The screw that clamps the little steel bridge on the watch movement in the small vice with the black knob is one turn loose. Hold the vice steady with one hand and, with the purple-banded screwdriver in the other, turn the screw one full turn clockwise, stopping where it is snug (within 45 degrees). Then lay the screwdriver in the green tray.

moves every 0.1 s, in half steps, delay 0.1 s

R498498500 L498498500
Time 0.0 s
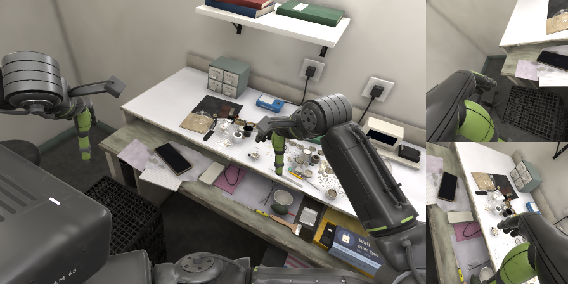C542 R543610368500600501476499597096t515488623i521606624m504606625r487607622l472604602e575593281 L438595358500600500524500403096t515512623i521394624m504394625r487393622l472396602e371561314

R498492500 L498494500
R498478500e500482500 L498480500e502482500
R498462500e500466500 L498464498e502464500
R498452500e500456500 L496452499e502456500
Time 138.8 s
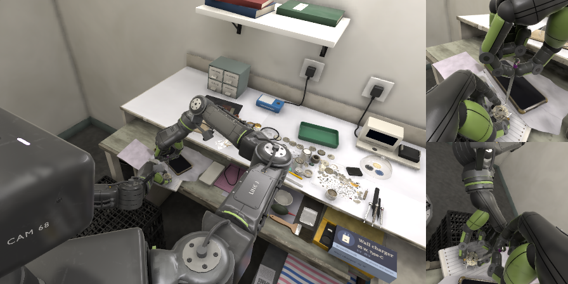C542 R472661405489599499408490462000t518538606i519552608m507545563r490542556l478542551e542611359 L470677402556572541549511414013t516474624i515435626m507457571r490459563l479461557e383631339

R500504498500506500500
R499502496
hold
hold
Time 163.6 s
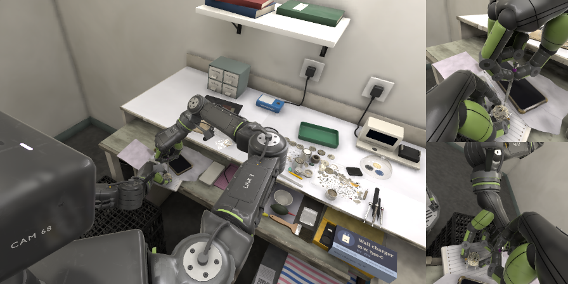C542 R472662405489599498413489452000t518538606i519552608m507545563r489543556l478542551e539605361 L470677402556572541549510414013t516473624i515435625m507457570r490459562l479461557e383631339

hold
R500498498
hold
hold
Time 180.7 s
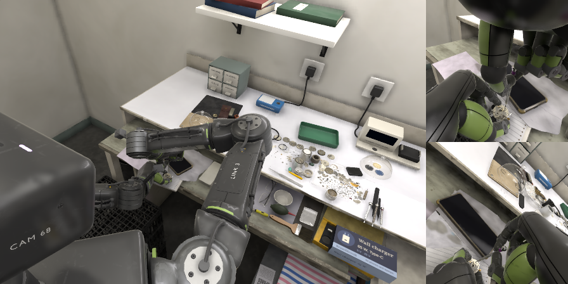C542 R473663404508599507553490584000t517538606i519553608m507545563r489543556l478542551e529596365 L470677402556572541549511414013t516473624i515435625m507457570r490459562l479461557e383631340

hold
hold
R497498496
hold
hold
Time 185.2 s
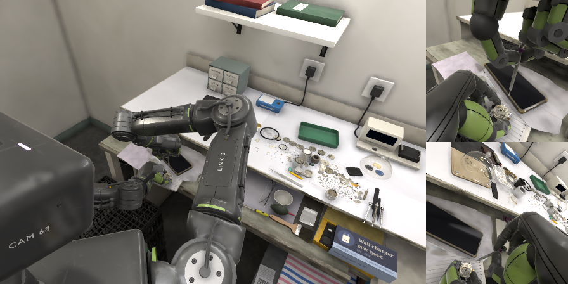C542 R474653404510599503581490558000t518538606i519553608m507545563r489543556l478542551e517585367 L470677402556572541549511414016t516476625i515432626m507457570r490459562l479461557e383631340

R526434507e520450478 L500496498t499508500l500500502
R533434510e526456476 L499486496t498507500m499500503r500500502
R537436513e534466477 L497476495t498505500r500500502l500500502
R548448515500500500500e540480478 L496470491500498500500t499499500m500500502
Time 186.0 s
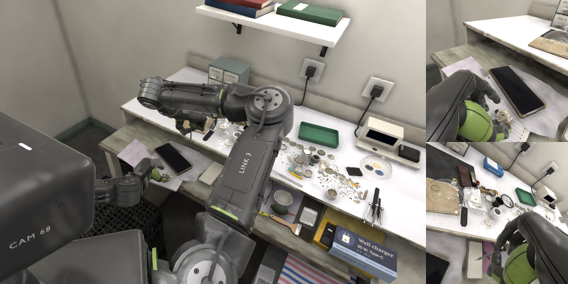C542 R497632411510599503581490558000t518538606i519553608m507545563r489543556l478542551e536573355 L467669398554573543555508417019t515478625i516430626m507457574r490459566l478461559e381628340

R581488527e552510475 L467498456489472496500t500497499i500504499m500500498r500500499l501500499
R580488525e548512474 L464506454487468495500t500499500i499500500m500499500r500501501l501500500
R574488524e542512475 L462510454487466495500
R547492513 L463516456483466497500
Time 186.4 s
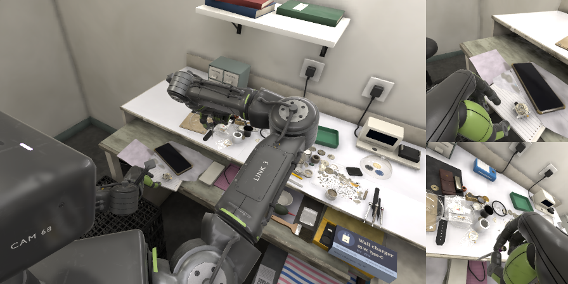C542 R514630417510599503581490558000t518538606i519553608m507545563r489543556l478542551e546575350 L459670389546575547572499431017t515476624i515431625m507456574r491460566l479461559e380631339

L468522464482470502500i500501500
R498496498500500500500 L476536472476478505500t500497499i500504499m500500499r500499499l500500499
L483544485473486507500t500497500i500503500m500500501r499500500l500501500
L491554494467492511500t500497500i500503500m500501500r500500499l500500499
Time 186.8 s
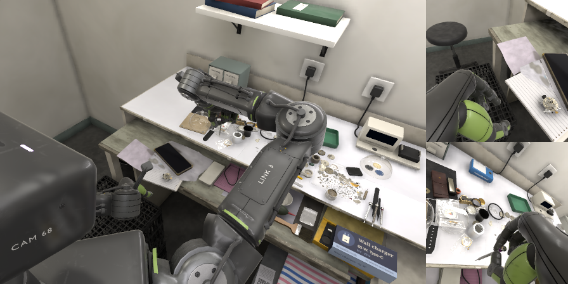C542 R517629418510599503581490558000t518538606i519553608m507545563r489543556l478542551e547576349 L454677383537582543583492444015t515474624i515433625m507456573r490460566l479461559e382635338

L496562501465496511500t500498500m500500498r500500498l500500499e527508501
L497564505464500513500t500499500i501500500m499500500r500499500l500500501
L497562505466502513500i500499500r500500501l500500501
L501558504469500510500t500501500
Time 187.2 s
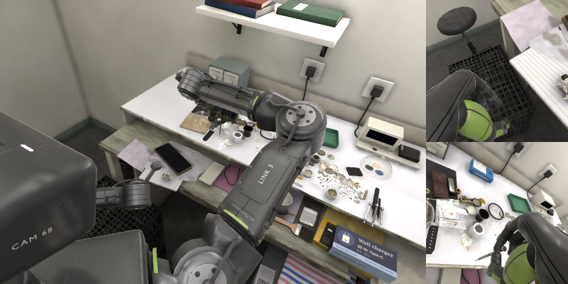C542 R517629418510599503581490558000t518538606i519553608m507545563r489543556l478542551e547576349 L452693383527595518585485449012t515472624i516434625m506456574r490460566l479461559e389638337

L504550507475500509500m500500501
L508540511483500507500
L511528512491500504500
L507514507496500501500
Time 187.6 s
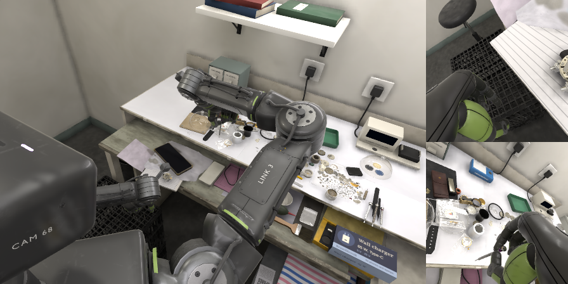C542 R517629418510599503581490558000t518538606i519553608m507545563r489543556l478542551e547576349 L454702385522597504586483452013t515473624i515434625m506456574r490460566l479461559e398640337

hold
L498498498
hold
R500498498502498500500 L497496496t500504500i500496500
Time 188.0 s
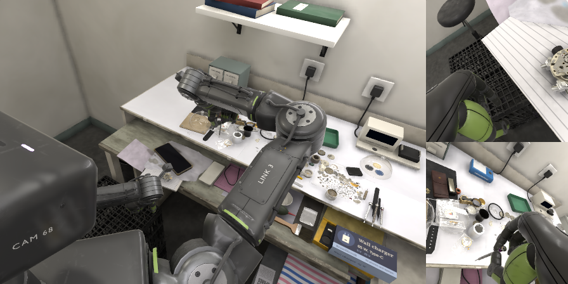C542 R516629418510599503581490558000t518538606i519553608m507545563r489543556l478542551e547576349 L454703385522598504586483452013t515473624i515433625m506456574r490460566l479461559e398640336

R500498498502484500500 L492482491506500499500
R500498498500470500500 L487464486511500496500e466488505
R498496498500464500500 L489450484517500493500
R498496498500462500500 L493444485523500491500
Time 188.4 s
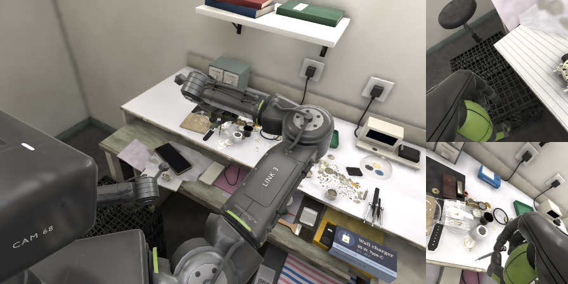C542 R517629418510599504572490569000t518538606i519553608m507545563r489543556l478542551e550577347 L453698384524597509586484451019t515477624i515430625m506456574r490460566l479461559e394639337

R498498498500462502500 L496440489531500490500
R500498500502464502500t500504498 L498438492532500487500
R500498498502464500500 L501438494532500487500e474486503
R498496498500462500500 L501438494533500489500t500505500i500495500e478484504
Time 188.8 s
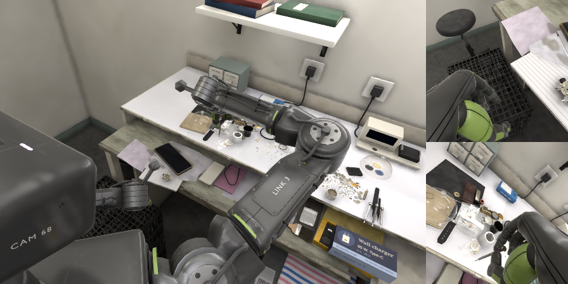C542 R516629418508599508547490588000t518538606i519552608m507545563r489543556l478542551e558581341 L453683383533589533584488447019t515477624i515430625m506456574r490460566l479461559e384637338

R498496498500462500500 L506444499531504490500e482486504
R498498498500462500500 L511452506527510491500e489486504
R493498497500462502500 L515462515524516495500
R491498496500464502500e518512480 L521472522518520498500
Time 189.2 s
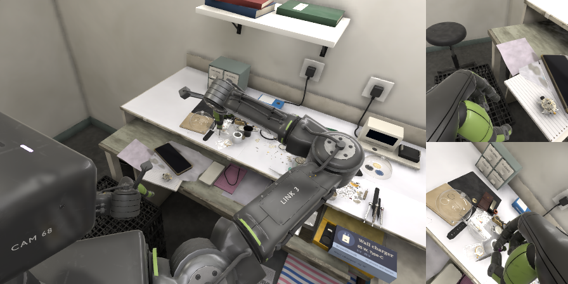C542 R516630419506599509523490597000t518538606i519552608m507545563r489543556l478542551e562584337 L455673384540579547581494441026t515481624i515425625m506456574r490460566l479461559e382634338

R487496496500464500500 L527480531515526501500
R482496493500464500500 L528484537513530504500
R478498492500462502500 L530488537513530504500
R478498490502462502500 L530488537513530504500e501482506
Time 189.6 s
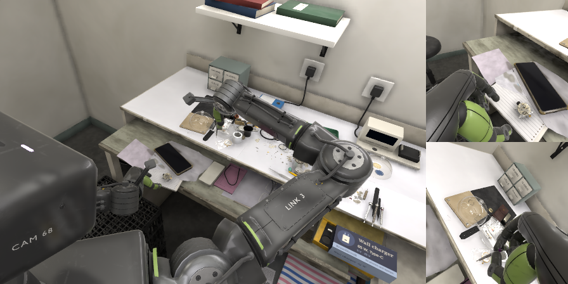C542 R512629418503599510492490599000t518538606i519552608m507545563r489543556l478542551e566587333 L462669393549574546566503425026t515482624i515425625m506456574r490460566l479461559e380630340

R473498489502462500500 L527490533511528504500e504480507
R471498489500464500500 L522494530509522502500e505486505
R469496488498464500500 L517500525506516501500
R467496486500462500500 L514504518504510501500
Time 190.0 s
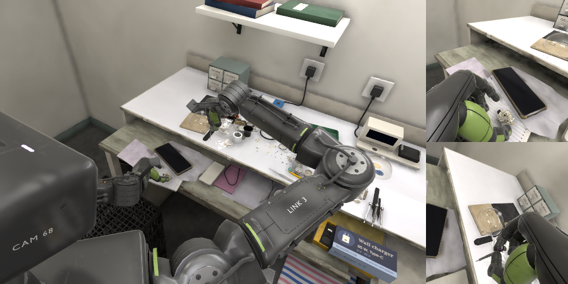C542 R506629416500599510465490593000t518538606i519552608m507545563r489543556l478542551e567588333 L468668400555572542552509415026t515482624i515425625m506456574r490460566l479461559e381627341

R465498487500462502500 L508508511502506500500
R465498487500462502500 L504510507
R462496485500462500500 L499512504
R460496484500462500500 L500512500
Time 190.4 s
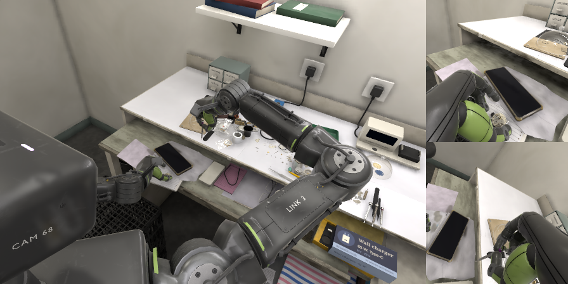C542 R499630414497599510441490580000t518538606i519552608m507545563r489543556l478542551e566589334 L470671402556572540549510414026t515482624i515425625m506456574r490460566l479461559e382628340

R460496485500462502500e487490515 L500512498
R460498485500464502500e487492515 L498510498
R462500483500464500500
R462506483500462500500
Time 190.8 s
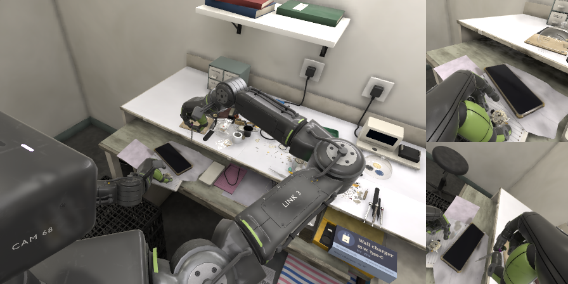C542 R490630411494599509421490560000t518538606i519552608m507545563r489543556l478542551e563588338 L470674402556572541549510414026t515482624i515425625m506456574r490460566l479461559e383630340

R462510485500462500500
R462516485500462500500 L500498498
R464520485500462502500
R467522486500462502500
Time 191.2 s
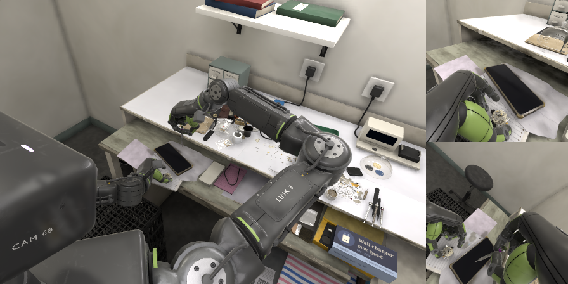C542 R483633409492599507408490539000t518538606i519552608m507545563r489543556l478542551e560589342 L470674402556572541549510414026t515482624i515425625m506456574r490460566l479461559e383630340

R469524488500462500500
R471528487500462500500
R473530487502464500500e473508528
R475530489502464502500
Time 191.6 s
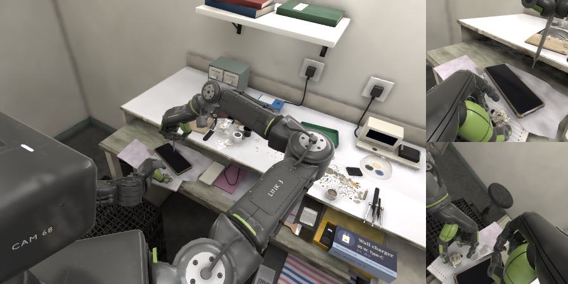C542 R476640406491599505401490509000t518538606i519552608m507545563r489543556l478542551e554592349 L470674402556572541549510414026t515482624i515425625m506456574r490460566l479461559e383630340

R480530490500462502500
R484534491500462500500
R487532495500462500500
R489530494500462500500
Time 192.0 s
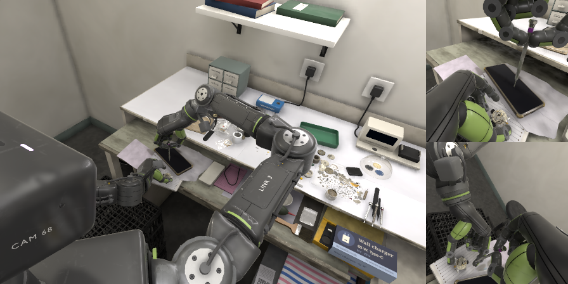C542 R473647405490599502402490484000t518538606i519552608m507545563r489543556l478542551e550595353 L470674402556572541549510414026t515482624i515425625m506456574r490460566l479461559e383630340

R493528495500464500500
R497528495500464500500
R499526496500464500500e462514524
R499522496500464500500e460506522
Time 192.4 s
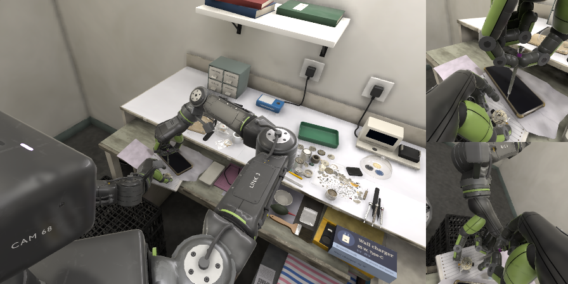C542 R472654404489599498411490455000t518538606i519552608m507545563r489543556l478542551e541600360 L470674402556572541549510414026t515482624i515425625m506456574r490460566l479461559e383630340

R499518496502462500500
R499516496502466500500
R497516496500478500500
R498514498
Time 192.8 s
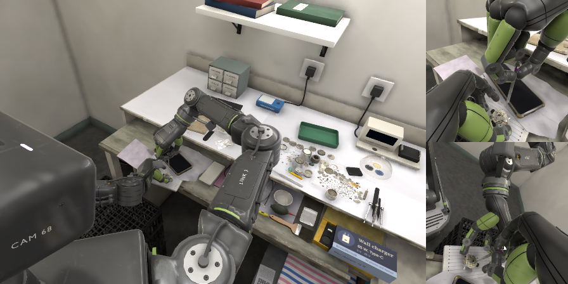C542 R472658404490599497424490436000t518538606i519552608m507545563r489543556l478542551e535601363 L470674402556572541549510414026t515482624i515425625m506456574r490460566l479461559e383630340

R500508498
hold
hold
hold
L498504498
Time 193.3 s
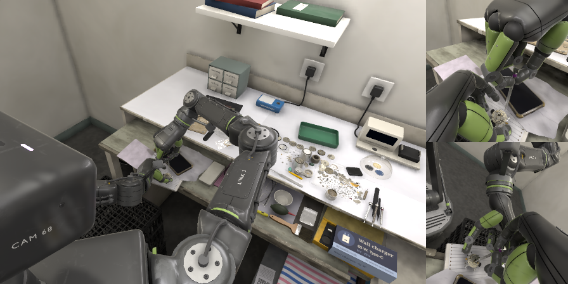C542 R472660404490599496425490435000t518538606i519552608m507545563r489543556l478542551e533603364 L470674402556572541549510414026t515482624i515425625m506456574r490460566l479461559e383630340

L498510498
L497512496
L499510496
L500506498e504498501
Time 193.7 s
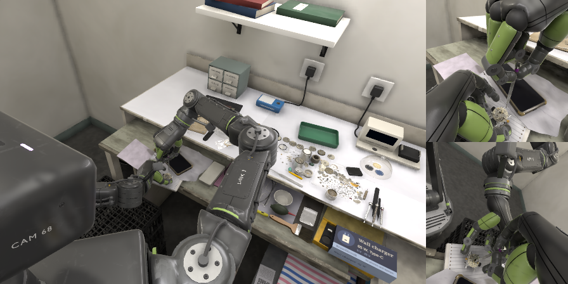C542 R472660404490599496425490435000t518538606i519552608m507545563r489543556l478542551e533603364 L469676402556572541549510414026t515482624i515425625m506456574r490460566l479461559e383631339

L500504498
hold
hold
Lt500494500i500505500
hold
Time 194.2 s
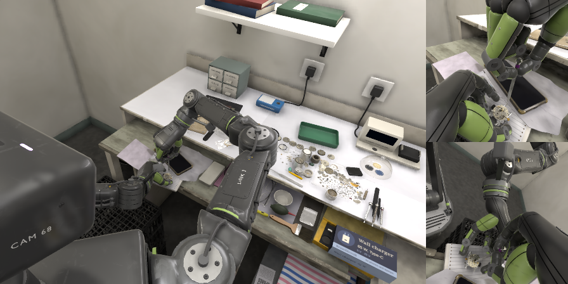C542 R472660404490599496425490435000t518538606i519552608m507545563r489543556l478542551e533603364 L470677402556572541549510414026t516482624i515425625m506456574r490460566l479461559e383631340

Lt499495500i499505500
Lt499496500i499505500
Lt499497500i500505500
Lt499496500i500506500
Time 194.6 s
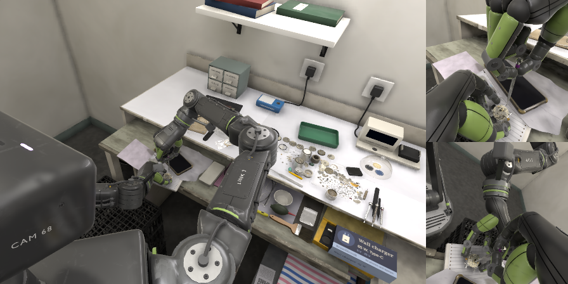C542 R472660404490599496425490435000t518538606i519552608m507545563r489543556l478542551e533603364 L470677402556572541549510414017t516476624i515430626m506456574r490460566l479461559e383631340

Lt499496500i500506500
Lt500499499i500503499
Lt500498499i501503499m500500498r500500499l500500499
Lm500500497r500500498l500500498
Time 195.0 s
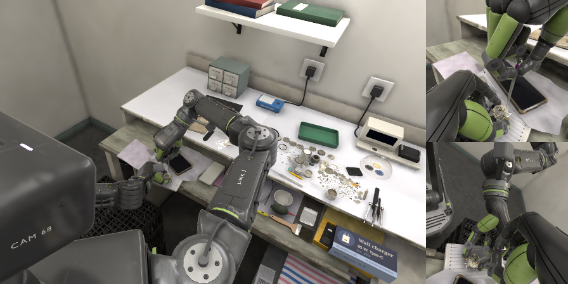C542 R472660404490599496425490435000t518538606i519552608m507545563r489543556l478542551e533603364 L470677402556572541549510414013t515474625i515434626m506456574r490460566l479461559e383631340

Lr500500497
Lm500500498r500499498
hold
hold
R498500500
